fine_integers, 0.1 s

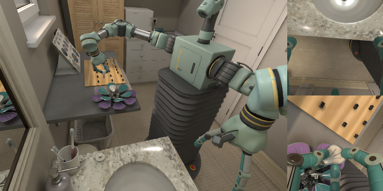R 460 -380 157, -38 -21 -90, -92 11 37, 26, tips 0 -21 145, 19 10 146, -19 10 146. L 373 477 276, 0 0 -100, 40 -91 0, 142, tips 0 82 147, 71 -41 147, -71 -41 147. Base. Camera 720 563 645, -44 -69 -58, -87 48 9
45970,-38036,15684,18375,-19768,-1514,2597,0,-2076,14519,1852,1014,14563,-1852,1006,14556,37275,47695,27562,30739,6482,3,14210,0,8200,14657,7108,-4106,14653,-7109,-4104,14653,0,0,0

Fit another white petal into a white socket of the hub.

43370,-32072,15726,13032,-21060,-1796,1135,0,-1195,14150,391,229,13781,-497,298,13894,37273,47695,27563,30743,6485,3,14210,0,8202,14656,7109,-4107,14652,-7109,-4104,14653,-6,-10,-2
